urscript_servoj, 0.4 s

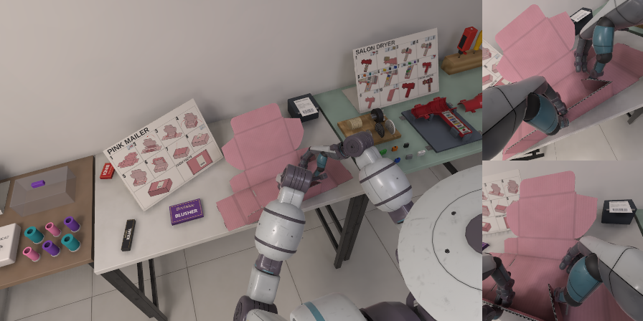R joints 37 14 -9 95 43 -81 26, 727 -95 909, -19 59 -78, 98 7 -18, 44, tips 21 26 153, 30 91 155, 6 91 154. L joints 41 12 -34 110 8 -102 39, 637 19 916, -15 0 -99, -99 -6 15, 0, tips 22 -48 153, 30 -65 154, 7 -65 154. Torso joints 535. Base. Camera -27 309 2029, 63 -12 -77, -31 -94 -11
servoj([0.6520, 0.2358, -0.1522, 1.6574, 0.7548, -1.4059, 0.4555]) # right
rq_move(160) # right
set_thumb([0.021, 0.026, 0.153]) # right
set_index([0.030, 0.091, 0.155]) # right
set_middle([0.006, 0.091, 0.154]) # right
servoj([0.7123, 0.2147, -0.5963, 1.9194, 0.1377, -1.7876, 0.6869]) # left
rq_move(255) # left
set_thumb([0.022, -0.048, 0.153]) # left
set_index([0.030, -0.065, 0.154]) # left
set_middle([0.007, -0.065, 0.154]) # left
set_torso([0.535])
set_base([0.000, 0.000, 0.0000])

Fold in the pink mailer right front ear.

servoj([0.7240, 0.2237, -0.2313, 1.6376, 0.7060, -1.5967, 0.5720]) # right
rq_move(159) # right
set_thumb([0.022, 0.025, 0.153]) # right
set_index([0.030, 0.090, 0.155]) # right
servoj([0.7060, 0.2165, -0.5987, 1.9140, 0.1330, -1.7769, 0.6896]) # left
set_thumb([0.026, -0.079, 0.139]) # left
set_index([0.029, -0.048, 0.145]) # left
set_middle([0.007, -0.053, 0.148]) # left
set_torso([0.534])
set_base([0.000, 0.000, 0.0002])
